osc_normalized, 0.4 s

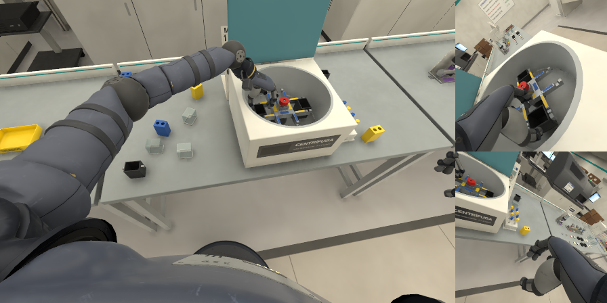R 381 -419 277, -1 0 -100, 99 -15 -1, 43, tips 15 18 125, 24 76 125, 7 76 125, -10 40 66, -21 39 60. L 649 3 153, -1 -1 -100, -39 92 0, 48, tips 15 -15 124, 24 -78 126, 7 -78 125, -10 -42 57, -22 -41 52. Base. Camera 117 14 666, 51 11 -85, 21 -98 0

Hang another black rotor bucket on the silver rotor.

[0.000, 0.000, 0.000, 0.000, 0.000, 0.000, 0.10, 0.000, 0.000, 0.000, 0.000, 0.000, 0.000, 0.000, 0.000, 0.000, 0.000, 0.000, 0.000, 0.000, 0.000, 0.000, -0.063, 0.033, 0.509, 0.055, -0.004, 0.281, -0.23, 0.000, 0.009, -0.001, 0.000, -0.011, -0.001, -0.006, -0.011, 0.000, 0.001, 0.000, 0.041, 0.005, 0.013, 0.033, 0.000, 0.000, 0.000]
